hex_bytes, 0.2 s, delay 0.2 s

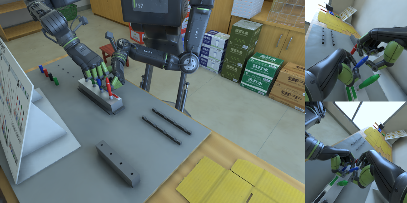R -214 420 613, 3 100 3, 87 -1 -50, 7, tips 18 31 107, 18 63 108, 7 43 74, -10 40 66, -22 40 59. L -217 462 611, -70 39 -59, -64 0 77, 1, tips 18 -35 106, 19 -56 108, 7 -45 62, -11 -43 56, -22 -41 51. Base. Camera 1361, -2 66 75, 100 3 0

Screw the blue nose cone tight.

8058087FE7F97FD2C7F098038178087FD7DE800800800800800800800800800800800800800800800800FEC800800800800800800800800800800800800800800800800800800
